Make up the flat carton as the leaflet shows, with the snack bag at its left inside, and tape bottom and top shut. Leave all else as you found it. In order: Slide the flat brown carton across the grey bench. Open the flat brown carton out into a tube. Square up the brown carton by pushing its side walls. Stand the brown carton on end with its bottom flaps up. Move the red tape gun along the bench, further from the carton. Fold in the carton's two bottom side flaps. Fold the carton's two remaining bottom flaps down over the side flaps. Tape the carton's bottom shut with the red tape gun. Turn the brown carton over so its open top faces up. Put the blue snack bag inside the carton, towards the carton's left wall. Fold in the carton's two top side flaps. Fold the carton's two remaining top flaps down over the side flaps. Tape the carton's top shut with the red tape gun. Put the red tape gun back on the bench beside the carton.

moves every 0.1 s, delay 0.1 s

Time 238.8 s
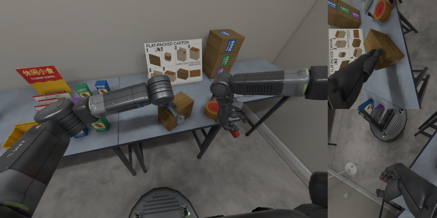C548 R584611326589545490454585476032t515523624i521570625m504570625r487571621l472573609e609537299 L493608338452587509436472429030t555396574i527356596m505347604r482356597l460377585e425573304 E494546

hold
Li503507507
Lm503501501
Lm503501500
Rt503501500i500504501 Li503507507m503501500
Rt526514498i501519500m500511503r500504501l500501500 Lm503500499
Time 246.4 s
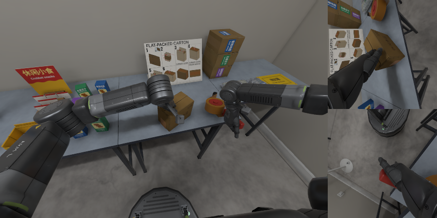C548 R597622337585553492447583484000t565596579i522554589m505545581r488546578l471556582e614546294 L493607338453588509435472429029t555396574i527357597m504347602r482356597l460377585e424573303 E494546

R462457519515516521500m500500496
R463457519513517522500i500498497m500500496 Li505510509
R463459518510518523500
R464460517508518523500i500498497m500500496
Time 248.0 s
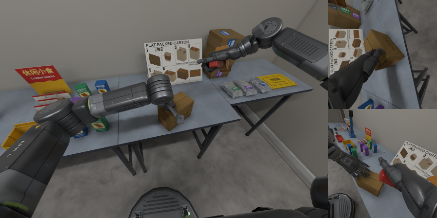C548 R545571362457583464429494570000t565597579i522548585m505544580r488545577l471555582e614544295 L493607338453588509435472429029t555396574i527357597m504347602r482356597l460377585e424572303 E494546

R487484517490513522500i500498497e498512505
R488487517489513522500e498521505
R490488517489512521500l500499499e498525503 Lm501502503
R492490517488511521500i500499497m500500496r500500497e496528504
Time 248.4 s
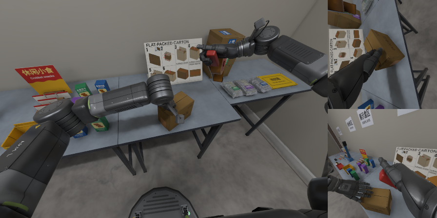C548 R539564370427557462446487583000t564597579i522546584m505544580r488545577l471555581e613552296 L493607338453588509435472429029t555396574i527357597m504347602r482356597l460377585e424572303 E494546

R493493517487510521500e495530503
R494493517487510522500i500499497l500499499e494530503 Lm501503503
R495496517487510522500m500500496r500500497e494531501 Lm501504504
R496497516486509522500e493532499 Lm501503503
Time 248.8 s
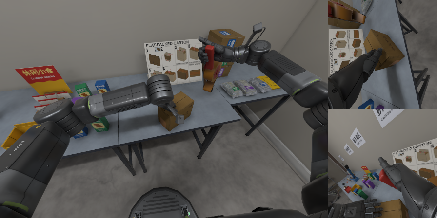C548 R536560377409523466463490592000t564597579i522546584m505544580r488544577l471554580e611565298 L493608338453588509435472429029t555396574i527357597m504347603r482356597l460377585e424573303 E494546

R497499516486509522500i500499497r500500497l500499499e491534500 Lm500502501
R497499516486508522500m500500496r500500497e489534499
R498500514488507518500r500500497e489529498
Ri500499497m500500496r500500497l500499499e494515499 Lm501503504
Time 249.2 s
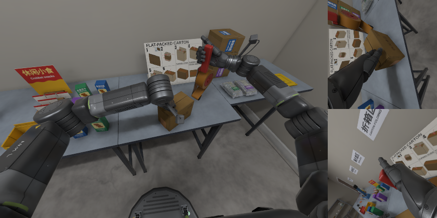C549 R535559384404487476476501597000t564597579i522546583m505544579r488543576l470553580e606578297 L493607338453588509435472429029t555396574i527357597m504347601r482356597l460377585e424572303 E494546

Lm501503504
Rm500500496r500500497
R499498499500500498500i500499497r500500497l500499499 Lm501502503
Rm500500496
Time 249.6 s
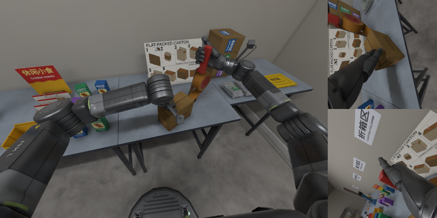C548 R535559385404481479478503597000t565597579i522545583m505543578r488543575l470553579e606579297 L493607338453588509435472429029t555396574i527357597m504347602r482356597l460377585e424572303 E494546

R499498499500500498500i500499497r500500497 Li505509509
R499499499500500498500l500499499 Lm501502502
Ri500499497m500500496r500500497 Lm501501501
R498498499 Li505510509
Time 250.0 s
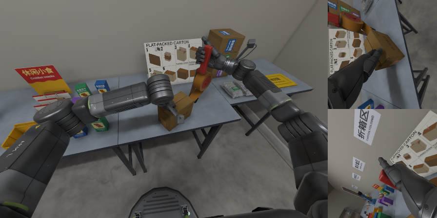C548 R535559385404482479478504597000t565596579i521544582m505543578r488542574l470552578e606578297 L493607338453588509435472429030t555396574i527356597m504346602r482356597l460377585e424573303 E494546

R492496491501500501500i500499497r500500497l500499499e500509495 Lm501502502
R487493483501499503500r500500497e500517491
R484495481501499503500i500499497m501500496e500517491
R486496486r500500497l500499499 Lm501502502
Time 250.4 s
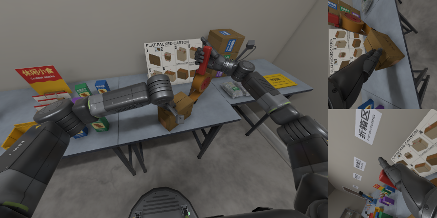C548 R532558381405479478477502597000t565596579i521544582m505542577r488541573l470551577e606584294 L493607338453588509435472429030t555396574i527357597m504347602r482356597l460377585e424573303 E494546

R488498489i500499497r500500497
R489498490m500500496 Li505510510
R492499493i500499497r500500497l501499499
Rm500500496
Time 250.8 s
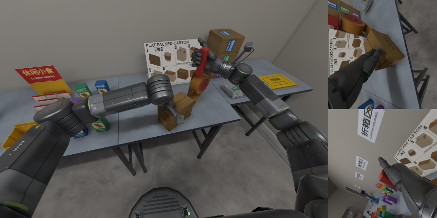C548 R528557377405479478477501597000t565596580i521543582m505541577r488540572l470550576e607585293 L493607338453588509435472429030t555396574i527357597m504347602r482356597l460377585e424573303 E494546

R497498499499500501500r500500497
Ri500499497l500499499 Lm501502503
Rm500500496
Rr500500497
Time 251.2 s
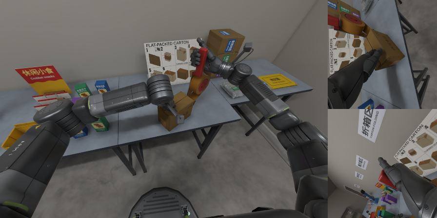C548 R528557377405480478477501597000t565596580i521543581m505541576r488540571l471549575e607585293 L493607338453588509435472429030t555396574i527357597m504346602r482356597l460377585e424573303 E494546

Rl500499499 Lm501502502
R496497499499499501500i500499497e496506500 Lm501501501
R493495498500498502500r500500497 Lm501502501
R490492497500498502500l500499499 Lm501502502
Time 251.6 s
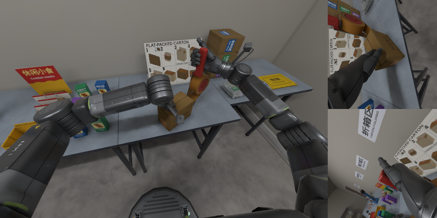C548 R527557376405480477476501597000t565596580i521542581m505541576r488540571l471549574e606586293 L493607338453588509435472429030t555396574i527357597m504346602r482356597l460377585e424573303 E494546

R489488496501498502500e492507503
R490483495r500500497e492507503 Lm502503503
R491480494500499501500i500499496l500499499e494503503 Lm502502503
R492477494e500495502
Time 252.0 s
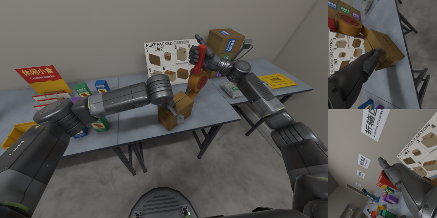C549 R525553375405481474475497597000t565596580i521542581m505541576r488539571l471548574e603587295 L493607338453588509435472429029t555396574i527357597m504347602r482356597l460377585e424572303 E494546

R492477494500500501500e502491503
R491479494500500500500m500500496l500499499e504490503
R490482492502500498500e504490502
R488486490503499496500r500500497
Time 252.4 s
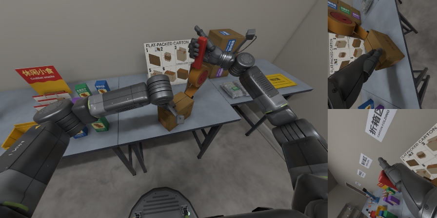C548 R522545373405485474474495596000t565596580i521541581m505540576r488539571l471547573e605582296 L493607338453588509435472429030t555396574i527357597m504347602r482356597l460377585e424573303 E494546

R487491489503500496500l500499499 Lm501502502
R487497489503500495500i501499497m501500496 Li504510509
R488498489504500495500 Lm501502501
R487499490504500496500l500500499 Li504510510
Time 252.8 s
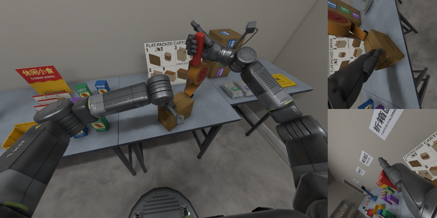C548 R518543369404493473473491596000t564597579i522541580m505540575r488539571l471546572e606580297 L493607338453588509435472429030t555396574i527356596m505347602r482356597l460377585e424573303 E494546

R487500489504500496500i500499497m500500496
R487502489504500495500r500500497
R487502489504500495500l500500499
R487503489504500495500 Lm501501502
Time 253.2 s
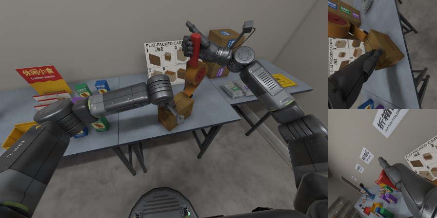C548 R513544365404499472473488595000t565596579i522541580m505539575r488539570l471546571e607579296 L493608338452588509435472429030t555396574i527356596m505347601r482356597l460377585e424573304 E494546

R488502490504500495500
R488503490504500495500 Lm501502503
R488503491503500496500
R489503491503500496500
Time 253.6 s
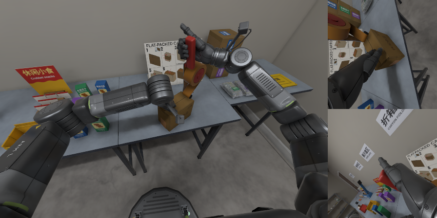C548 R509546361404505473472484595000t565596579i522541580m505539575r488538570l471546571e608578296 L493608338452588509435472429030t555396574i527356596m505347602r482356597l460377585e424573304 E494546

R489504491m500500496 Li505511511
R491504493502500498500
Ri500499496l500500499
R498502499 Li505510510
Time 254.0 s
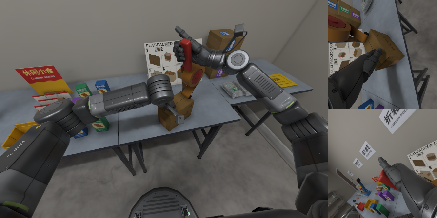C548 R505547358404510473471482594000t565596579i522541580m505539575r488538570l471546571e608577296 L493608338452588509435472429030t555396574i527356597m505347602r482356597l460377585e425573304 E494546

hold
Li505510509
Li505511510
R496502498500500500500 Li505510510
R493503496500500499500e503496499 Li505511510
R489504492501500498500
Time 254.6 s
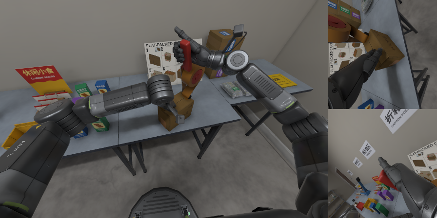C548 R504547357404511473471482594000t565596579i522541579m505539575r488538570l471546570e609576296 L493608338452588509435472429030t555396574i527356597m504347602r482356597l460377585e425573304 E494546

R487505490501501498500
R485505488502501498500
R484506487502500498500 Li505511511
R483506487502500498500 Lm501502501
